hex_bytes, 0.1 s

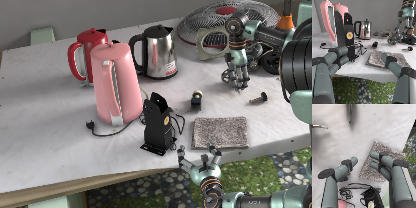R 227 882 1306, 0 98 -17, 34 -16 -93, 24, tips 0 -22 145, 12 20 146, -12 19 146. L 46 892 976, -19 0 98, 98 0 19, 70, tips 0 45 146, 12 -41 146, -12 -41 146. Camera 1004, -5 58 81, 100 9 0

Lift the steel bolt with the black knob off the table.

90879F86F840856845E0480076084280088083580089B8358008008008008008007618007D37FE800800800800800800
